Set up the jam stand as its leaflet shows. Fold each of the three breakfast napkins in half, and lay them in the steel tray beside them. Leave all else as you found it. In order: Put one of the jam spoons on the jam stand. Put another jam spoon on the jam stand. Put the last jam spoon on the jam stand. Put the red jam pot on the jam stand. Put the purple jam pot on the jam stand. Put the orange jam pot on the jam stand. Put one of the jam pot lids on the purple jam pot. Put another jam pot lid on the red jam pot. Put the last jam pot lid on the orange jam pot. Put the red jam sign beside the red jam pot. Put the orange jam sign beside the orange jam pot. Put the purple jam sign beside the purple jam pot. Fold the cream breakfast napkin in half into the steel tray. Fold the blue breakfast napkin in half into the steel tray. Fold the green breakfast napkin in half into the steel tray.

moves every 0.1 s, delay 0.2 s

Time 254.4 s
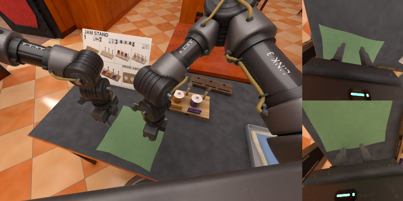C552 R501630307500600500531500595043e541529340 L452630323500600500532500595044e400530318 E493553

R501521499e496517501 L501521500
R500516500 L500517500
R500511500 L500512500
R500507499 L500507499
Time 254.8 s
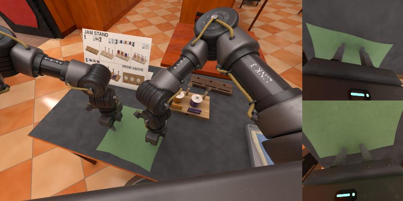C552 R502642307500600500532500595043e540540341 L454642323500600500532500595044e403540320 E493553

R500503500 L500503500
R500503500500501500500 L500503500500501500497
hold
hold
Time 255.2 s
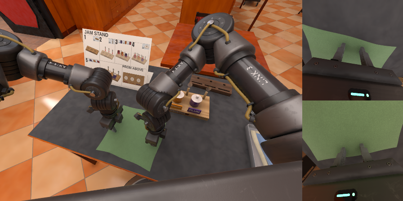C552 R502645307500600500531500595043e539542342 L454645323500600500532500595044e403543321 E493553

hold
hold
R500503500500500500495 L500503500500499500496
hold
hold
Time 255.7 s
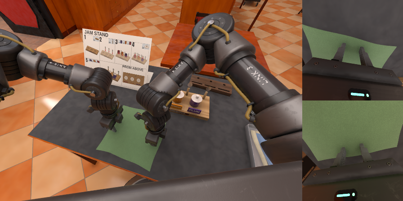C552 R502645307500600500532500595043e539542342 L454645323500600500533500594042e403543321 E493553

hold
R501503501500500500496 L500503501500500499495
hold
L500503501500500500500
